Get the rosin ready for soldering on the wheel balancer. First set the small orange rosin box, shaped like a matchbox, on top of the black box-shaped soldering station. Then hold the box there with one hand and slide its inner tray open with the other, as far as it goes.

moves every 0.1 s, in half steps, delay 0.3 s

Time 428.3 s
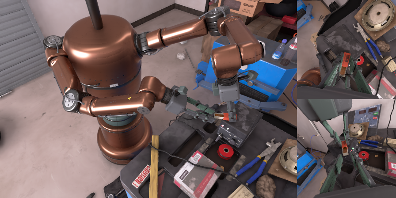C547 R556652373589543484482500402034e417653397 L577648369533594494481500402022e575595458

R446468514500500500538 L526498490
R425460522e441506473 L532498487
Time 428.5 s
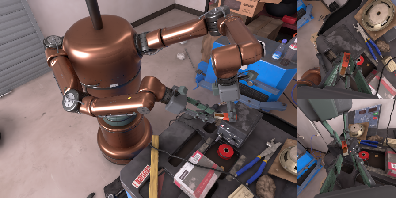C547 R556652373589542484482500402038e416653397 L577648369533594494481500402022e575595458

R404454533e426510471 L533498486
R387448541e415510467 L530498488
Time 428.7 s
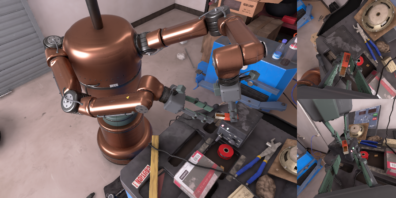C547 R554650374589542483482500402054e415654396 L579648369533594494481500402022e575595458

R382448543 L521498493
R388452542 L511498496499500498520
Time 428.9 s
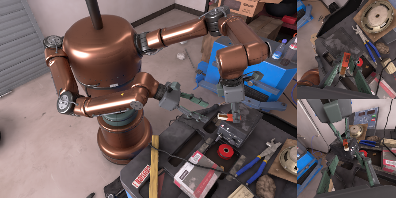C547 R548647375589542483482500402072e411654394 L581648368533594494481500402022e575595457

R411462534
R435472527 L500496500500500500537
